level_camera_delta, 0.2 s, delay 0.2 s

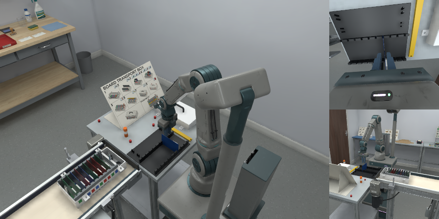R 11 972 943, 0 100 0, 66 0 75, 15. Base. Camera 1090, 0 65 76, 100 1 0

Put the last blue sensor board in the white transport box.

R498528501 B500500500
